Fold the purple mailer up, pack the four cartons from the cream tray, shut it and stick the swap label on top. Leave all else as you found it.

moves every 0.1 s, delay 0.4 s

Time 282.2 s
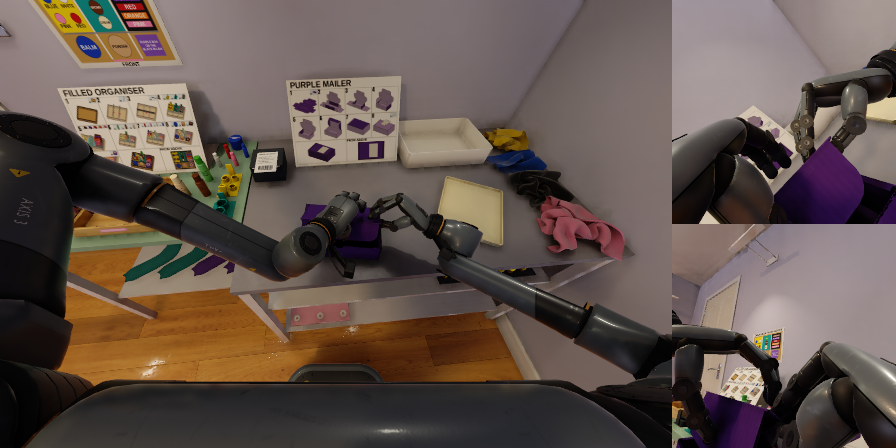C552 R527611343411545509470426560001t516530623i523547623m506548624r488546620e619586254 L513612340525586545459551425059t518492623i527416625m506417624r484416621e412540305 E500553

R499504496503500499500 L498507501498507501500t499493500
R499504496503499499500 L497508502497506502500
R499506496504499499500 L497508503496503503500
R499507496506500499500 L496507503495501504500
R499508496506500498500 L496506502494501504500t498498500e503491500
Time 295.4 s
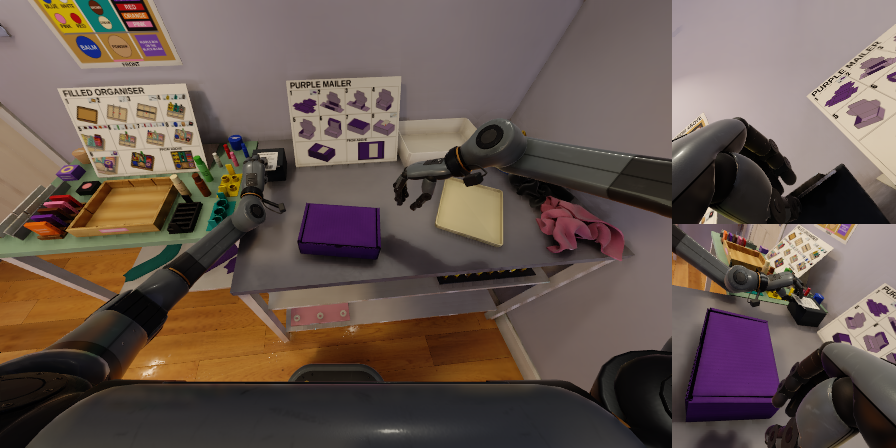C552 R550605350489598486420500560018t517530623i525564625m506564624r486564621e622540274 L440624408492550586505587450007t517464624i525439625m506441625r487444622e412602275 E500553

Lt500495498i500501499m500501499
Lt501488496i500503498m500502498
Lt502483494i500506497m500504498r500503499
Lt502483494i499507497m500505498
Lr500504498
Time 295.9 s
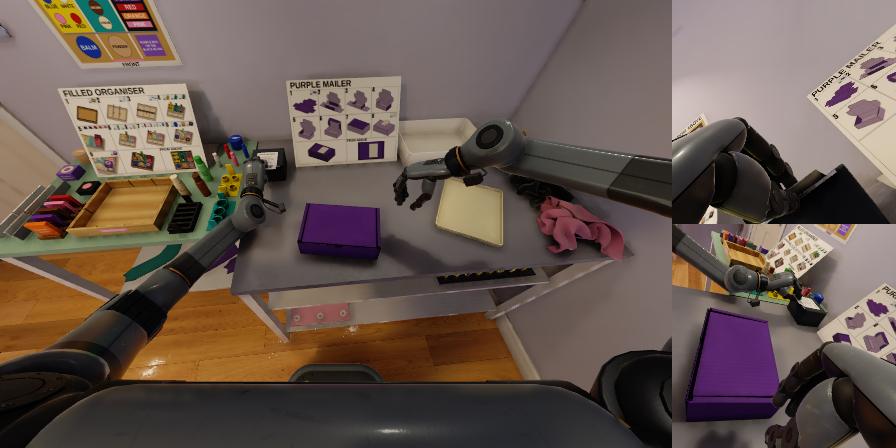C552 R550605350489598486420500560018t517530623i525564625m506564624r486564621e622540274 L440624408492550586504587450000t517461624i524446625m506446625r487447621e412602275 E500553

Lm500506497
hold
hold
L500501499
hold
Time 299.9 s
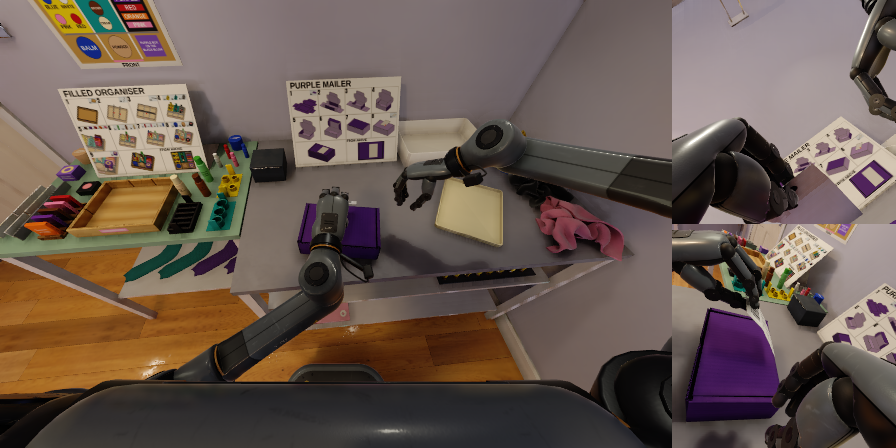C552 R550605350489598486420500560018t517530623i525564625m506564624r486564621e622540274 L505602346508557582494582443000t517458623i524446624m506446625r487450620e427619246 E500553

hold
hold
L500499500
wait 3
R490502505502493499500t500498500i500502500m500501500r500502500 L502504500
R481504510505485498500 L505508501500501500500
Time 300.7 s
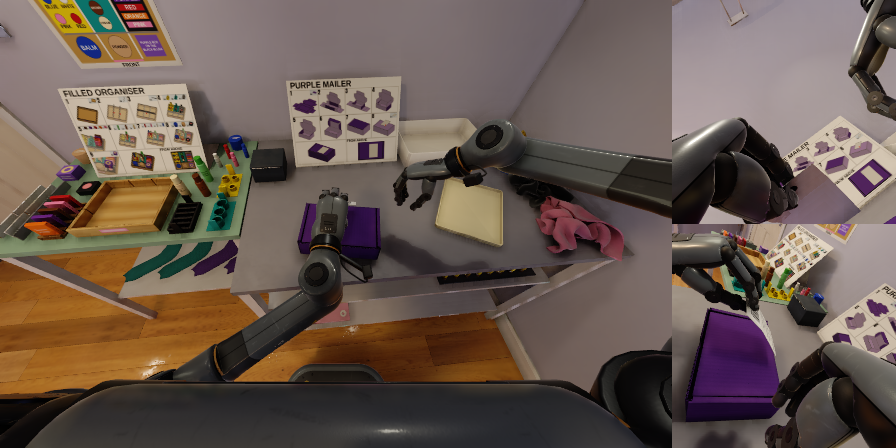C552 R550605350489598486420500560018t517530623i525564625m506564624r486564621e622540274 L505602346508557582494582443000t517458623i524446624m506446625r487450620e427619246 E500553

R477505513506482497500 L506509502500502500500
R476506512506482497500 L506509501
R473506511506483497500 L506510498499501500500
R469506510506484498500 L504510495
R462506508504489498500 L501511493500501500500
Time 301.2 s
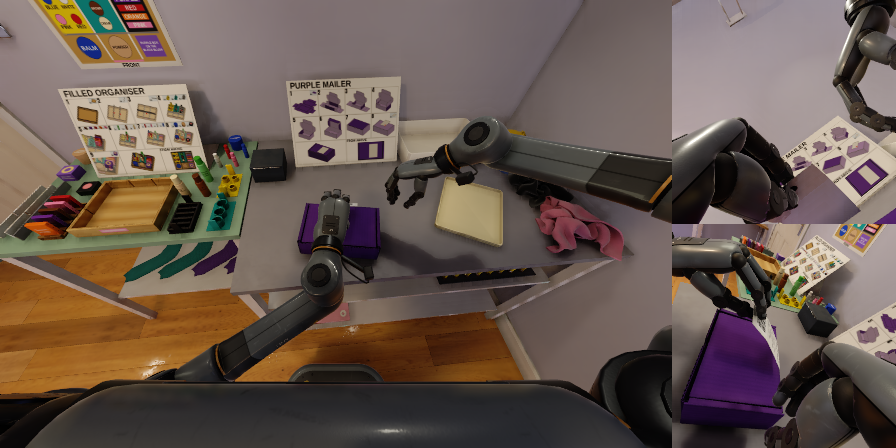C552 R543607354494599490410499544021t517528624i525566625m506565624r486566621e618543281 L507605347509557582494582443000t517458623i524446624m506446625r487450620e427619246 E500553

R457507505502494499500 L499512492
R456508503502497500500 L499512491
R459510501501499500500 L499513491
R472517498 L500512493
R486526496 L500511495
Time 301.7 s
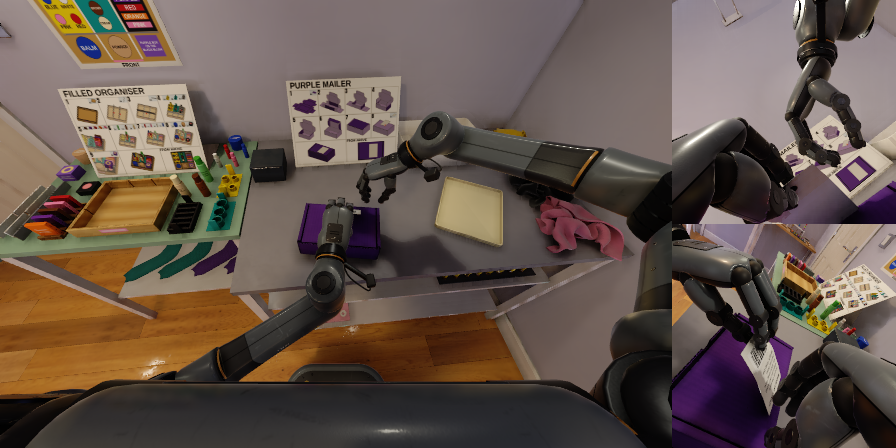C552 R525611359499600497402500521021t517528624i525566625m506565624r486566621e606549295 L509611344510557581493582443000t517458623i524446624m506446625r487450620e427619244 E500553

R495523497 L500510497
R499515499 L500508498
R500509500 L500504498
R500508499 L499502499
R500508500
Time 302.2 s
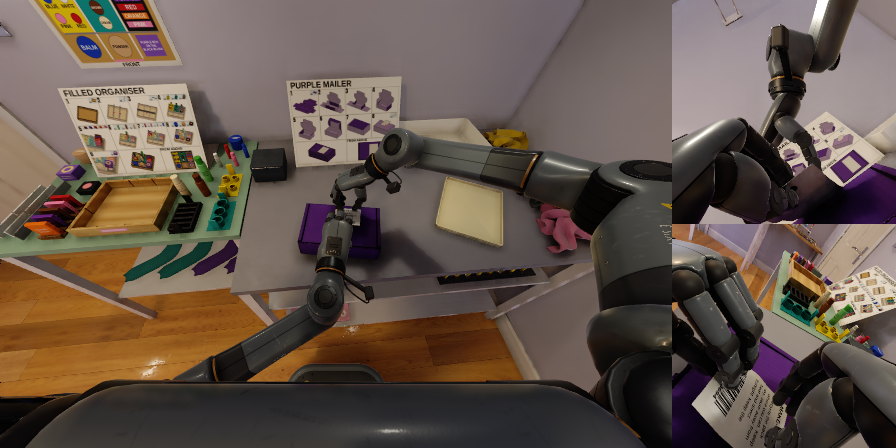C552 R512621358499600498402500520021t517528624i525566625m506565624r486566621e599554301 L509617341510557581493582443000t517458623i524446624m506446625r487450620e425619242 E500553

R500508500
hold
R501507500 Lt502487495i499507497m500507496
hold
Rt499501500
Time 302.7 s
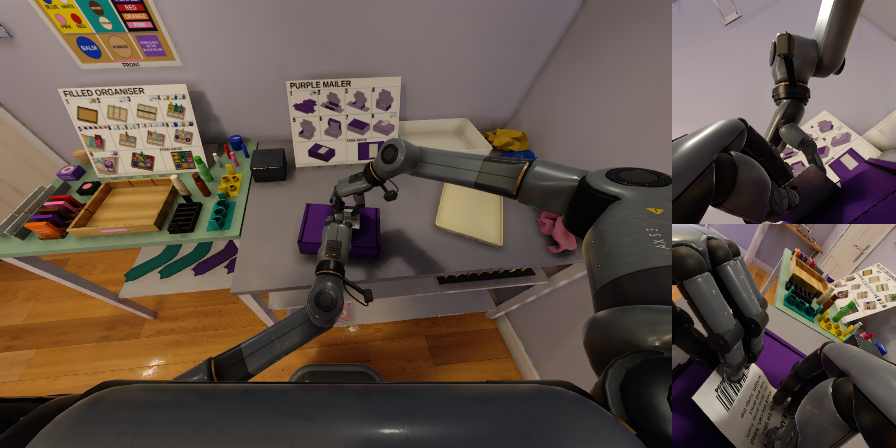C552 R511624359499600498402499520021t517527623i525566625m506565624r486566621e598556302 L508619340510557581493582443000t517458623i524446624m506446625r487450620e424619242 E500553

Lt501490496i500505498m500506497
Rm500501501 Lt500497499i500502499m500502499
Lt500501500i500499500m500499500
Lt500501500m500498500r500498500
Lt500502500i500498500m500498500r500497500
Lt500502500i500497500m500497500r500496500
Lt500507500i501494500m500495500r499493500
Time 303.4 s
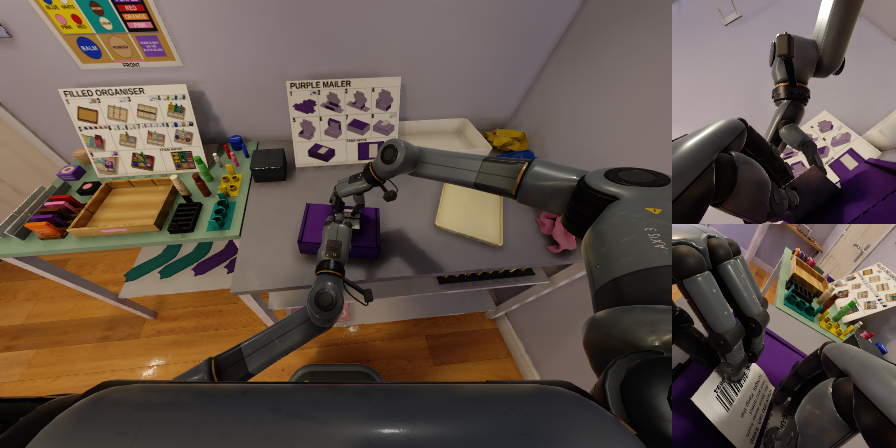C552 R511624359499600498402500520021t517528623i525566625m506565624r486566621e598556302 L508619341510557581493582443000t517459624i524445624m506446625r487450620e424619242 E500553

Lt500513499i501490500m500491500r499490501
Rt498502500 Lt500513499i501492501r499490501
Lt500510499i500496501
Lt499506499
Lt499503499r500498500
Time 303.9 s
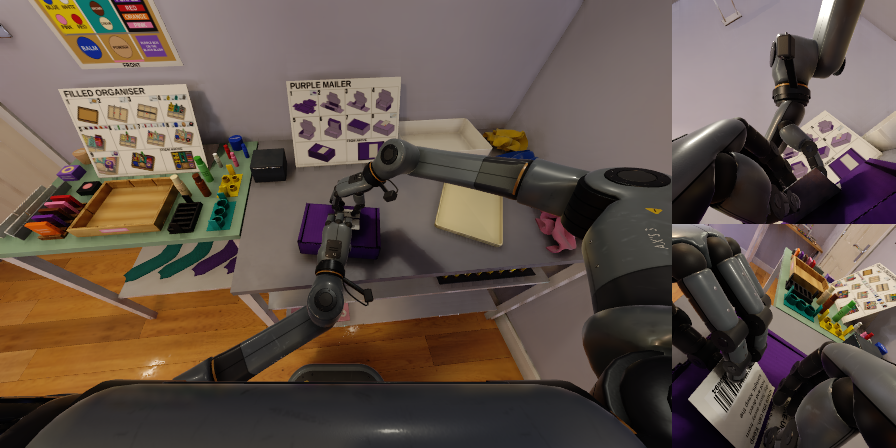C552 R511624359499600498402500520021t517528623i525566625m506565624r486566621e598556302 L508619340510557581493582443007t517465624i525441624m506441624r487443620e424619242 E500553

Rt498502500m500502501 Lt499500500
Lt499499500
Lt499497500
Lt499497500
Lt499497500
